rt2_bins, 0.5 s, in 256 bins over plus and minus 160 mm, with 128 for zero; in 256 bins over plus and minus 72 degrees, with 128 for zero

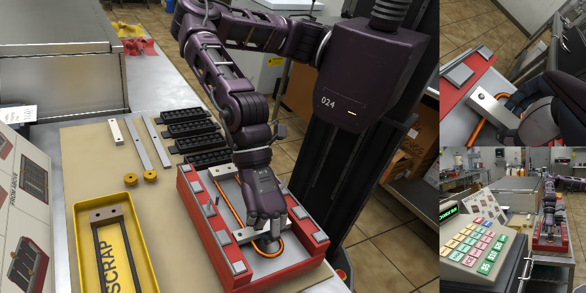R 478 64 74, 1 4 -100, 36 93 4, 20, tips 12 23 104, 19 55 105, 5 55 105, -9 36 47, -18 35 43. Base. Camera 797 207 484, -62 -51 -60, -70 71 11

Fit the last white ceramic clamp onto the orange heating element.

0 128 127 136 128 128 128 154 129 125 128 129 131 128 128 131 128 128 127 133 128 126 132 128 128 128
